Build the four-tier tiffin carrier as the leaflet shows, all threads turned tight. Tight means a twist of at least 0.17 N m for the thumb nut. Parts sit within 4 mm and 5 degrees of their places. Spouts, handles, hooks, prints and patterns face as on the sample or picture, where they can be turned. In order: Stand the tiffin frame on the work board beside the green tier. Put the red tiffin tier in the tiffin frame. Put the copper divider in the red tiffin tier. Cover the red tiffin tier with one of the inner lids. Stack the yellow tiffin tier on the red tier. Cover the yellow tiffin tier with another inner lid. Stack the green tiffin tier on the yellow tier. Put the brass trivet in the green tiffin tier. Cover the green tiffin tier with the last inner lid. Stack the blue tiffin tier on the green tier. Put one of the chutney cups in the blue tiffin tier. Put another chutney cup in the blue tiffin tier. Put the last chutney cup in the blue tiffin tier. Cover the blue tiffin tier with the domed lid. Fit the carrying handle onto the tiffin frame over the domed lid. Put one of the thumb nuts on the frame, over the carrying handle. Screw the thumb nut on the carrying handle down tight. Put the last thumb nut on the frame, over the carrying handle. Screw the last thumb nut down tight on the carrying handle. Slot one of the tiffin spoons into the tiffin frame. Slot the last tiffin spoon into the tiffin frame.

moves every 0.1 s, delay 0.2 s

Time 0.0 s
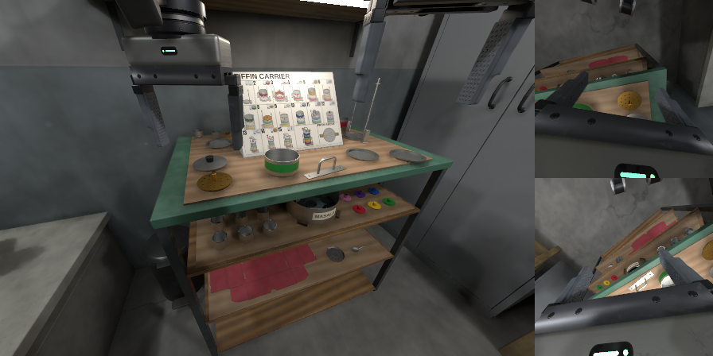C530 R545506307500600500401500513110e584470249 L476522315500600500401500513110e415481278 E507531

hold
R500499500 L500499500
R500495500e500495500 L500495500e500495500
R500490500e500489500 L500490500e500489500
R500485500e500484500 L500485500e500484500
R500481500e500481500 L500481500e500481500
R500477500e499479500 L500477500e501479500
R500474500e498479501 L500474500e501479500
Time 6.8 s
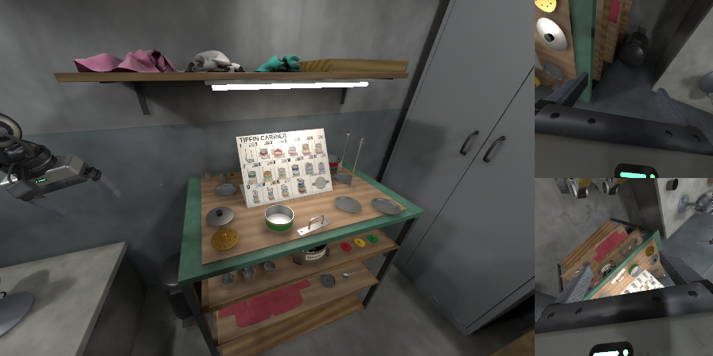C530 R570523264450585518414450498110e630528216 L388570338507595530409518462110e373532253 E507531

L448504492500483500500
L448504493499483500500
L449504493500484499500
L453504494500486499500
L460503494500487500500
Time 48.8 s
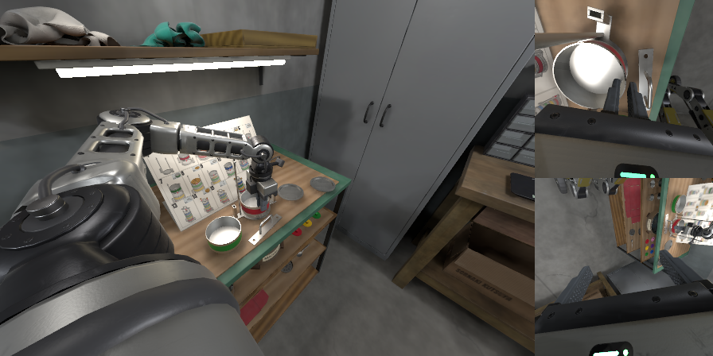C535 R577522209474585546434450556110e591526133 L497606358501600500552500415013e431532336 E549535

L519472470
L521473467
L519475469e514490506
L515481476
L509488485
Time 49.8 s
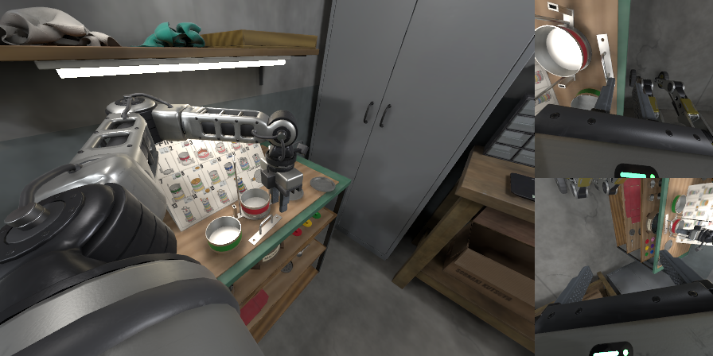C535 R577522210475585546434450556110e591526133 L510585338501600501552500415029e437527340 E549535

B503500500
B509500500
B519500501
B529500501
B538500501
B546500502
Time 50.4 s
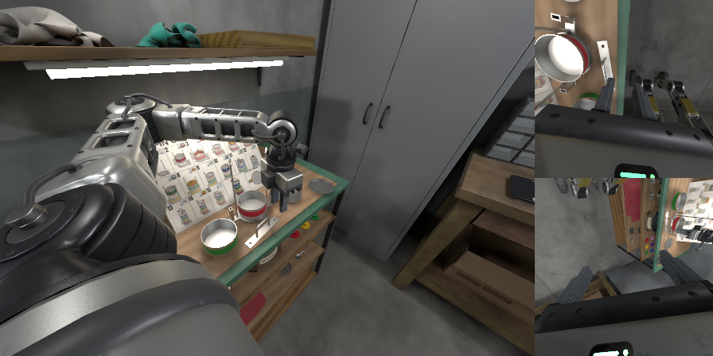C535 R577522209475585547434450556110e590527132 L510585338501600501552500415029e436528339 E549535

B552500502
B558500502
B562500502
B565500502
B566500502
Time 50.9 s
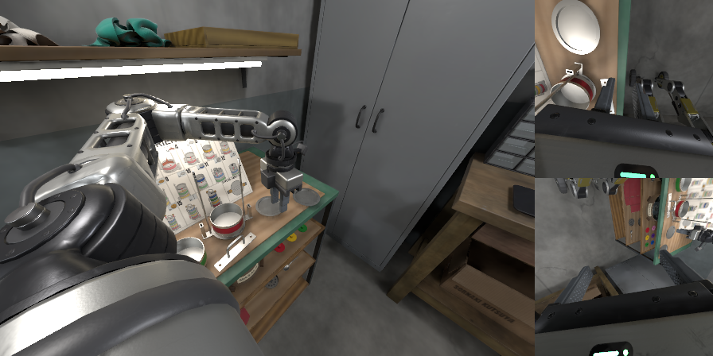C535 R577522209475585546434450556110e588526131 L510585338501600501552500415029e435528337 E549535

B566500503
B564501503
B561501502
B556500502
B550500502
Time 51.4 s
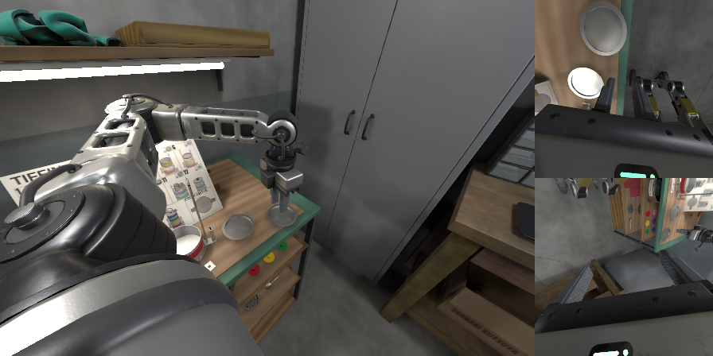C535 R577522210474585546434450556110e588526131 L510585338501600500552500415029e435527337 E549535

B544500501
B536500501
B527500501
B517500501
B507500500
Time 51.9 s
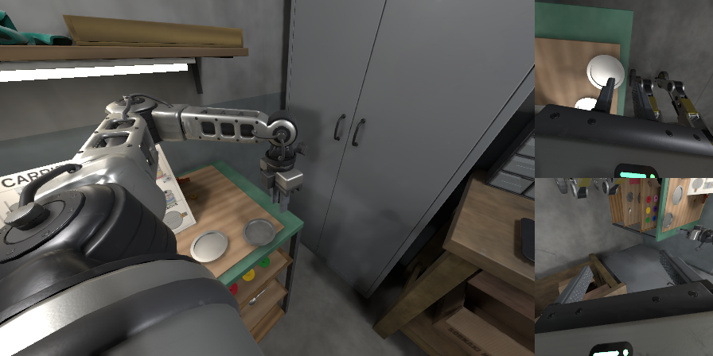C535 R577522210474585546434450556110e589526132 L510585338501600500552500415029e436527338 E549536

hold
hold
hold
hold
hold
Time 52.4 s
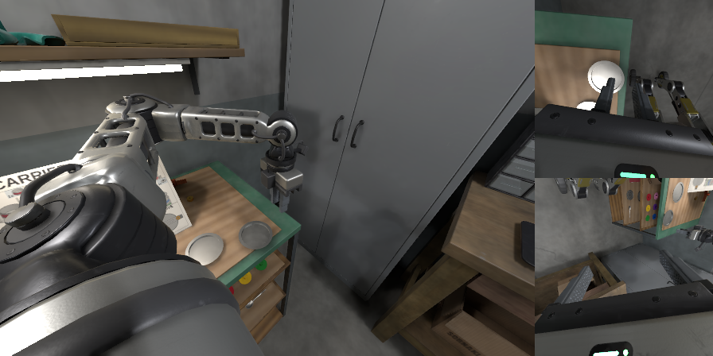C535 R577522209475585546434450556110e591526133 L510585338501600501552500415029e437528340 E549535

hold
L494500506499501501500
L486501514499503503500
L472503521498505504500
L459504525497506505500
L453504527497506506500
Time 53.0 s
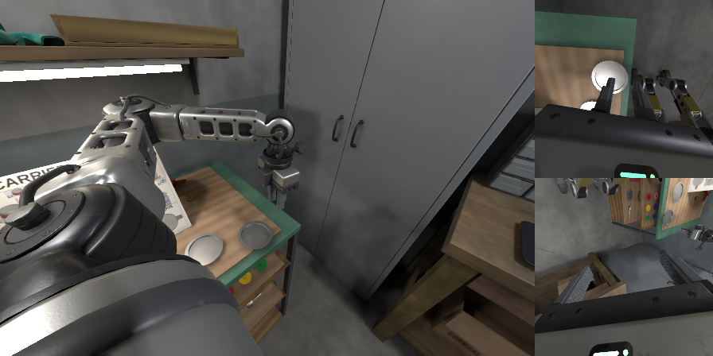C535 R577522210474585546434450556110e591526133 L507585341499600500551500414029e435528339 E549535

L452504528497507506500
L452504529497507506500
L453504529498507506500
L453504529498507507500
L453504528498507507500
